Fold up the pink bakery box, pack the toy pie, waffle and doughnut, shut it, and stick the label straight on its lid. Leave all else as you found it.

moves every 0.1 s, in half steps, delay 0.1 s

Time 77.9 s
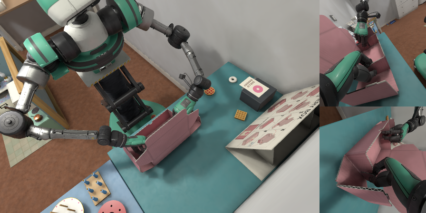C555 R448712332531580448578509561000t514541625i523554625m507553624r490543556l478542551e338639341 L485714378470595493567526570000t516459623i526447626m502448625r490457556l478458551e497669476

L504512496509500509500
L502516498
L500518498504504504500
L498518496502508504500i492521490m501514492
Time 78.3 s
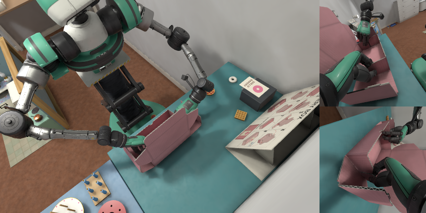C555 R448713332531580448578509561000t514541625i523554625m507553624r490543556l478542551e338639341 L485714378465594497564526572000t515459623i526447626m504448625r490457556l479458550e496669473

Rt506524490i498491496r500501500 L496518494500514504500
L494516495498518504500
L492514495498518504500m499512493
L492514495498516504500
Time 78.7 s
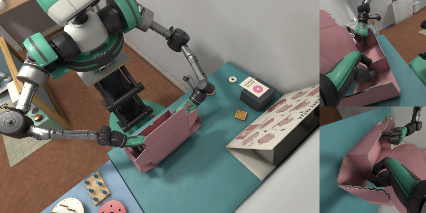C555 R448713332531580448578509561000t515541625i523554625m507553624r490543556l478542551e338639341 L485715377465594497570528566000t516459622i525447626m507448625r490457557l478458550e496670469

L494514497498514502500m498511494r500500499
L496516498500510502500
L498516500500506502500
L498518502
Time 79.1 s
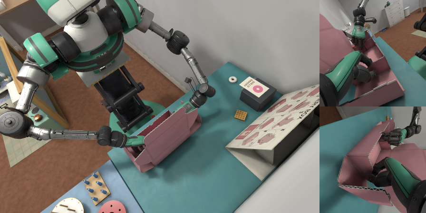C555 R448713332531580449578509561000t515541625i523554625m507553624r490543556l478542551e338639341 L484715375465594499576529559000t516459622i525447626m508448626r490457556l478458550e495669465

Lt502472486
hold
hold
L502510504498500500500
L502504506496500498500
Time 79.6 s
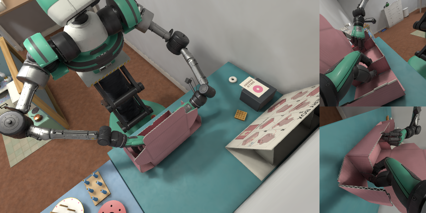C555 R448713332531580449578509561000t515541625i523554625m507553624r490543556l478542551e338639341 L484715375465594499576529558000t516459622i525447626m507447626r490457556l478458550e495669464

L502498506494498499500
R500510496500502502500 L500496506494496497500
L500498504
hold
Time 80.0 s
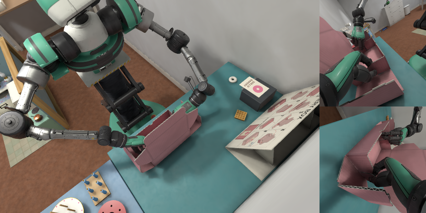C555 R448713332531580448579509561000t515541625i523554625m507553624r490543556l478542551e338639341 L484714376468595496576528559000t516459622i525447626m507448626r490457556l478458550e496669468

L504506498502500506500
L506508496507500509500t503472486i493522490
L504512496507500509500
L502514498505500508500
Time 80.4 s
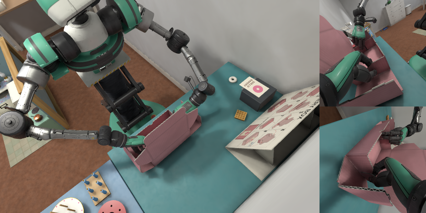C555 R448713332531580448579509561000t515541625i523554625m507553624r490543556l478542551e338639341 L484714376466594498575529560000t516459622i525447626m507448626r490457556l478458550e495669467

L502518500
L502520500
R501508494 L502520500
Li493520491m497516490
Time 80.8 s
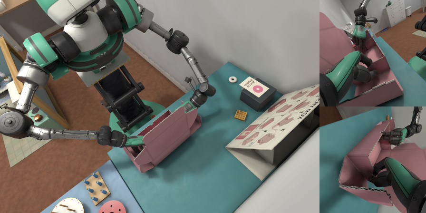C555 R448713332531580448579510561000t515541625i523554625m507553624r490543556l478542551e338639341 L484715376465594498574529560000t516459622i525447627m507448626r490457556l479458550e495669466

hold
hold
R500504498502504502500t503513496i499496499m499494498 L500520502
R500500500502506502500t500501500i500500501m500499500
R500500498502506502500t500499500i500501500m500501500
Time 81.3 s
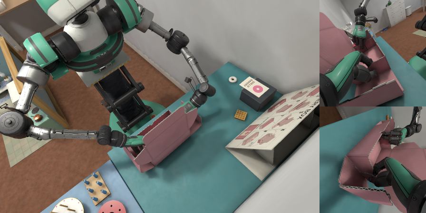C555 R448713332530580448580509560000t515540625i523554625m507553625r490543556l478542551e338639341 L484715375465594498574529560000t517459623i527447626m508448625r490457556l479458550e495669466

R500498498502502502500t500499499i500502499m500502499
R500490498500498502500t500499499i500502499m500502499
R498472500500494500500t500497500i500503500m500502500
R487438513t500491500i500509500m500508500r500498503l500499503
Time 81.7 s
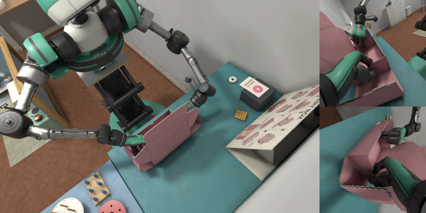C555 R447711332529581448580510560003t514539624i523557625m507557625r490543556l478542551e338639341 L485715376465594498574529560000t517459623i527448626m508448625r490457556l479458550e495670466

R476410524502502500500t501486500i501517500m500514500r500499503e458460505
R467408513520522494500t501483500i500520500m499520499r500498507l501498506e447460510
R463422495539542487500t500484500i500515500m499515500r500500504l501499503
R460440479553554482500i500506500m499508500r500499502
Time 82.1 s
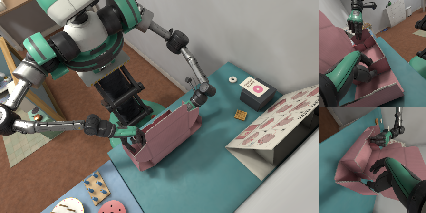C555 R441693335527584453585501552036t515523625i524576625m507574625r490541561l478540555e329632342 L485715375464593497574530560000t517459623i527448626m508448626r490457556l479458550e495669466

R459450471556560479500m500501501r500500502l500500502
R459456469556562479500t500498500
R461458469556562479500i500499500
R459460469558562479500r500500502l500500502
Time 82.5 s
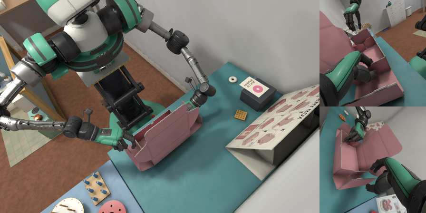C555 R432683331526594479597475506047t515516625i524579625m506578625r490541564l478540558e316629348 L485715375464593497574530560000t517459623i527448626m508448626r490457556l479458550e495670466

R459464469558562479500
R468476473555564485500
R480492476553566492500r500499501l501499501
R490510479554568498500
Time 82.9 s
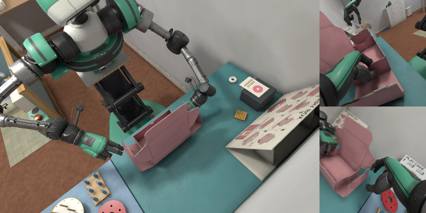C555 R424676326534594505582473450047t515516625i524578625m506578626r490541565l478540559e306627354 L485715375464593497574530560000t517459623i527448626m508448626r490457556l479458550e495670466

R497522482554568504500
R501528484553568506500
R501530484553570506500e532500477
R501532484553570508500e532504477
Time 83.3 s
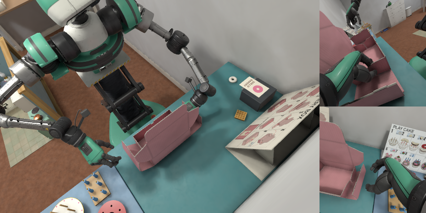C555 R423680323540589523546502411047t515516625i524578625m506578626r490540566l479539560e309628353 L485715375464593497574530560000t517459623i527448626m508448626r490457556l479458550e495670466

R501530486553568508500e536506477
R499532488553568508500
R499530486553568506500
R499532488553568506500
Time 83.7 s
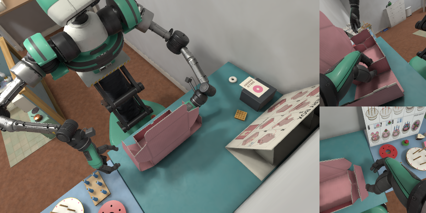C555 R423686321550580533497540409047t515516625i524578625m506578626r490540566l479539560e316629348 L485715375464593497574530560000t517459623i527448626m508448626r490457556l479458550e495670466

R499532488553568508500
R499530488553568508500
R499530490551564506500
R501518494530540504500
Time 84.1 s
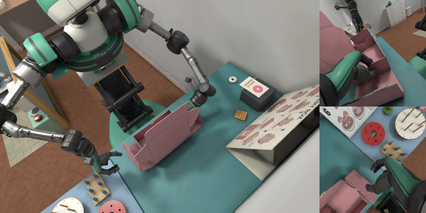C555 R422692319564569533455569444047t515516625i524578625m506578626r490540566l479539560e322632345 L485715375464593497574530560000t517459623i527448626m508448626r490457556l479458550e495670466

hold
hold
R502502498
hold
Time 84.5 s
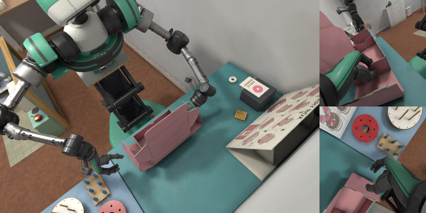C555 R422694319567567531448573456047t515516625i524578625m506578626r490540566l479539560e324633344 L485715375464593497574530560000t517459623i527448626m508448626r490457556l479458550e495670466

R504504496502500500500
R504504496
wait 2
Rt498486500i497500500m498500500
Rt498488501
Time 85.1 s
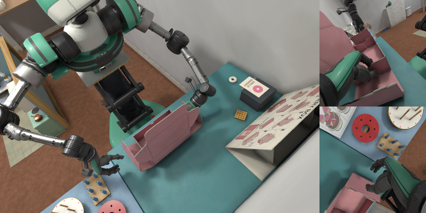C555 R423694318568567532448574456047t515516625i524578625m506578626r490540566l479539560e325633344 L485715375464593497574530560000t517459623i527448626m508448626r490457556l479458550e495670466

Rt497483499
Rt497485498m499500500
Rt498485497
Rt498488497
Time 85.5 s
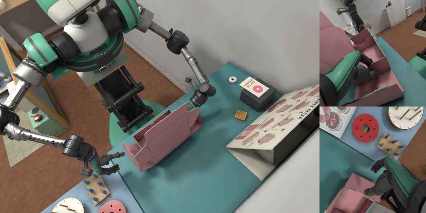C555 R423694318568567532448573456065t512498624i521578625m504578626r490540566l479539560e325633344 L485715375464593497574530560000t517459623i527448626m508448626r490457556l479458550e495670466

Rt499489497
Rt499490497
Rt499491496
Rt499493497
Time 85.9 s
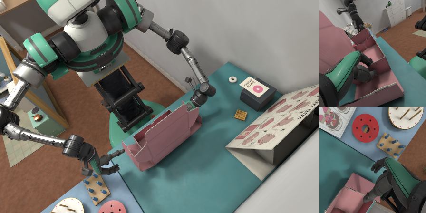C555 R423694318568567532448573456080t510482620i521578625m504578626r490540566l479539560e325633344 L485715375464593497574530560000t517459623i527448626m508448626r490457556l479458550e495670466

hold
hold
R515522507504496504500 L498520502508500501500
R527540516508490505500 L498522500510500499500
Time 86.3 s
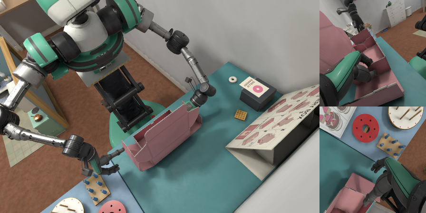C555 R423694318568567532448573456085t509478618i521578625m504578626r490540566l479539560e325633344 L485715375464593497574530560000t517459623i527448626m508448626r490457556l479458550e495670466

R534548521510488505500 L498522500510502499500
R532546519510490503500e539512491 L498522502510500499500
R525544516506494501500 L498522502510500501500
R521538512 L498522502
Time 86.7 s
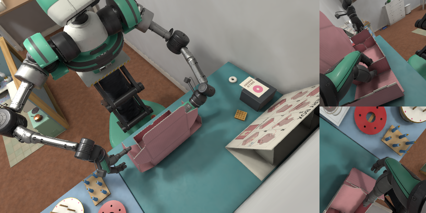C555 R428703323563566541449575458086t509477618i521578625m504578626r490540566l479539560e332636342 L484715375468595500575526561000t517459623i527448626m508448626r490457556l479458550e495669465

R521532514 L498522502508500503500
R523518514
R521500514494508497500
R517486517487516493500
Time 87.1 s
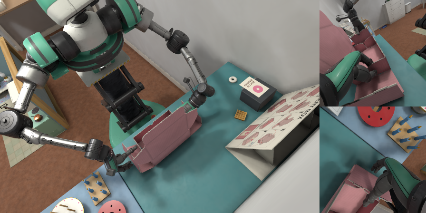C555 R432709327562566542450575458086t509476618i521578625m504578626r490540566l479539560e337639342 L484715375469595501575524561000t517459623i527448626m508448626r490457556l479458550e495668465

R517480517491516493500
R522480518495510492500
R524484518498508494500
R526488520496506494500
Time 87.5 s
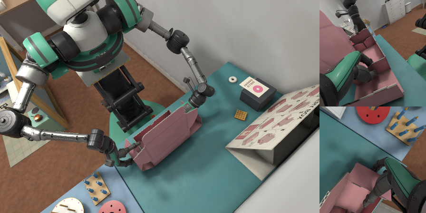C555 R436705330569565532449575458087t509476618i521578625m504578626r490540566l479539560e335638342 L484715375469595501575524561000t516459623i527448626m508448626r490457556l479458550e495668465

R528492520496506496500m500500499
R526498522496506496500m500499499
R524500518496506498500m500498499
R523502516496504500500
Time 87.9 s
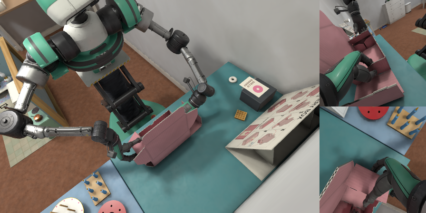C555 R441703334573563526450575457087t509476618i521578625m504578625r490540566l479539560e337639341 L484715375469595501575524561000t516459623i527448626m508448626r490457556l479458550e495668465

R521502514496504502500m500497501
R519502514496504502500m500496502
R517504511496502502500
R515504509e514498497
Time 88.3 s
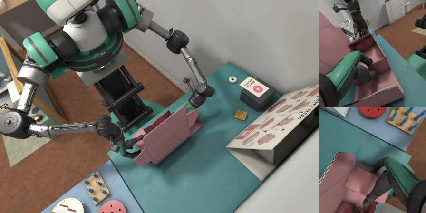C555 R444703337573565521447573456088t509476617i521578625m504580625r490540566l479539560e340639341 L484715375469595501575524561000t516459623i527449626m508447626r490457556l479458550e495668465

R512504505500500500500m500495500e508496497
hold
hold
hold
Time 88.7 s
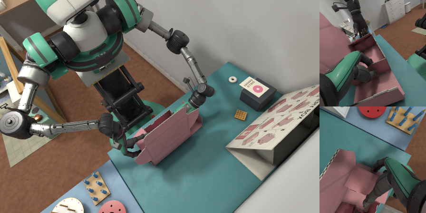C555 R445703338572567519446571455088t509476617i521578625m504581626r490540566l479539560e342639341 L484715375469595501575524561000t516459623i527449626m508447626r490457556l478458550e495668465

Rt501509504
Rt502514505m500496500
Rt503516506
Rt503517505
Rt503517503
